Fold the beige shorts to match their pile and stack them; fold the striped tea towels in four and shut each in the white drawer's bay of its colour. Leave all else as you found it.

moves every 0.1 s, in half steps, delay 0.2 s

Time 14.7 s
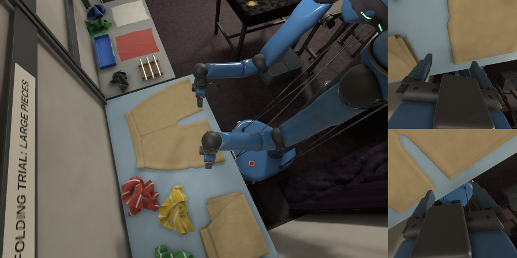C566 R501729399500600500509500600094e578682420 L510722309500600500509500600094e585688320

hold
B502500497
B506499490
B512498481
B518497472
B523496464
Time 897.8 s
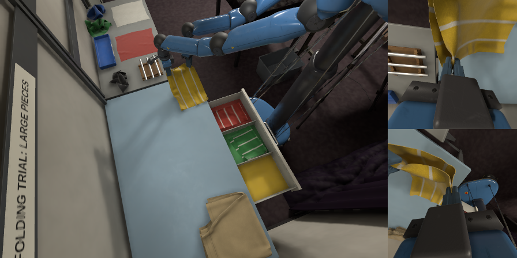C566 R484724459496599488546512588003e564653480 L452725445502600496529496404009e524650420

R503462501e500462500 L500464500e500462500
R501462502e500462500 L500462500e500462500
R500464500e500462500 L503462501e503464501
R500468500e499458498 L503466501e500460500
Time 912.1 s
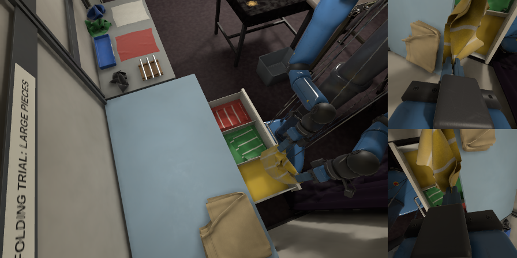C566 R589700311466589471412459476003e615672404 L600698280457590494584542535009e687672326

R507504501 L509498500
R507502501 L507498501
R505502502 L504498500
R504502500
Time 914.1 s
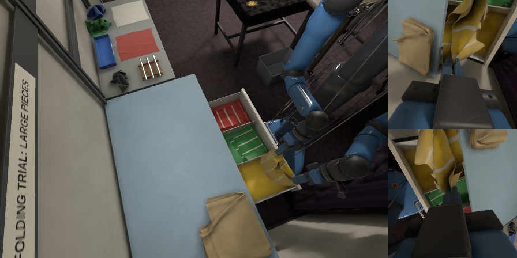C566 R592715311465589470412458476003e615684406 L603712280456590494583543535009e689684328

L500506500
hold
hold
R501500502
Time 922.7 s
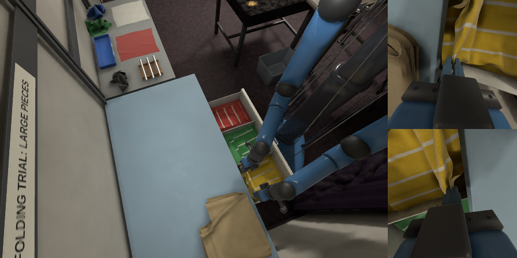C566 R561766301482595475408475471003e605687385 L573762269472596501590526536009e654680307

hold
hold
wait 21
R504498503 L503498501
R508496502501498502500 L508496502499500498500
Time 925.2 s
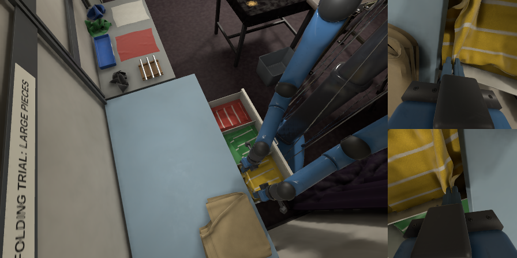C566 R560766301482595475408475471003e605687385 L573762269472596501590526536009e654680307

R515496506 L515494506501500497500
R521496509502496499500 L519492510501500497500
R528496510502494499500 L525492509501502497500
R531496511504492498500 L529494512501502497500
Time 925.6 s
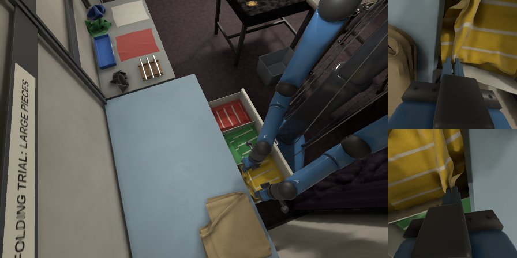C566 R563765302481595476408474470003e606687386 L575762270473596501590525536009e655680308

R532498512504490498500 L532498512502500495500
R533502510504490498500 L534504513502500495500
R533510510504488498500 L535510510503502496500
R532516512504486498500 L535516510502502495500
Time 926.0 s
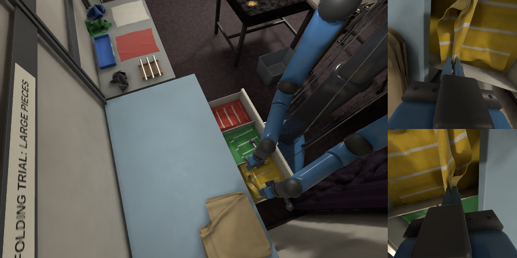C566 R569765305484596477410476463003e608688389 L581761272476597502591522536009e661683311

R531520511504486498500 L533522511
R530520509504486498500 L533524511501500497500
R529520512502484499500 L533522511503500496500
R529520512502484499500 L532520512500500496500
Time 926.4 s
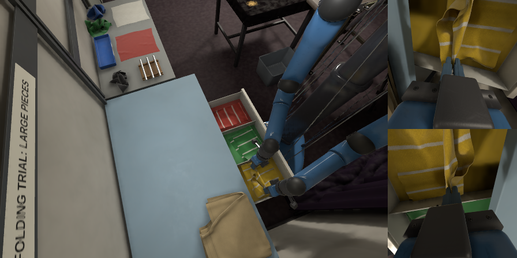C566 R577768307487597478414478454003e610689392 L589765275479598503592519535009e666685314

R529520512502486499500 L533522511500500496500
R528520510503486501500 L533522511
R528520510503486501500 L532522512501500497500
R527520508502486499500 L531520511501500497500
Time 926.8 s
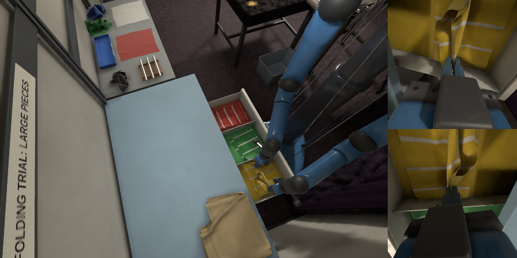C566 R583773310490597478420480444003e611689394 L596770277482598504592516535009e670687316

R525516509502486499500 L530516509503500496500
R524512510502486499500 L527514508503500496500
R520510507502488499500 L523512508501502497500
R517508507502490499500 L520510507501502497500
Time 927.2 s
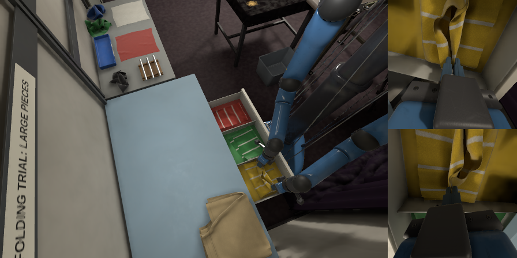C566 R589777312493598479426480435003e612689395 L603774280484599505593513535009e674688318

R515506506502492499500 L516506505501500497500
R511504503502492499500 L512504505501500497500
R508502502502494499500 L509504504
R505500502
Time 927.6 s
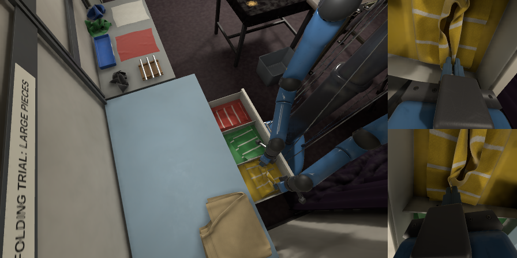C566 R592779313495598480431482430003e613689396 L607776281486599506593511535009e677689319

R503500501
hold
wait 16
R503500501501498497500 L503500501501500497500
R505500502 L505502502
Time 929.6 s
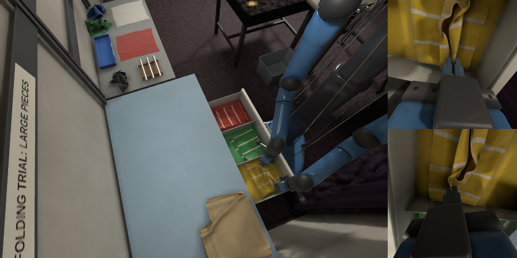C566 R593779313495598480432482428003e613689396 L608777282487599506593510535009e677689320

R507500501502498495500 L508502502500500496500
R511500503503498494500 L511502503502500495500
R511502503503498494500 L511502503503502494500
R512504505501498493500 L511502503503502494500
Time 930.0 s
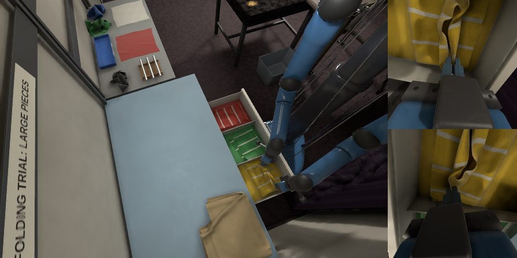C566 R594779313499598481433485427003e613689396 L609777282490599507593508535009e677689320

R512502505501498493500 L512502505502500492500
R512502505503500494500 L512504505502500492500
R509502504502500495500 L509502504
R506502503 L507500501501500497500
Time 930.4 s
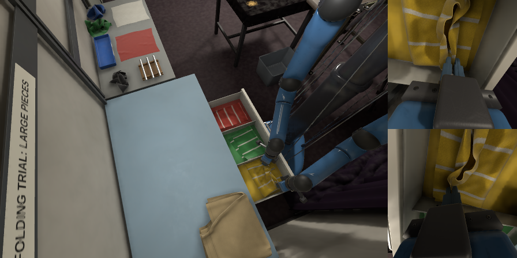C566 R597780314504598483433490426003e613689396 L612778283495599509594502535009e676688319

R504502503501500497500 L504500500
R502500499502500499500
hold
hold
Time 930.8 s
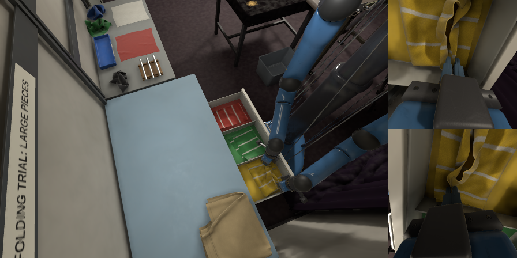C566 R598780315506598483433492427003e613689395 L613778283497599510594500534009e676688319

R501500502500500500517 L501500502500500500512
hold
L500500500
hold
hold
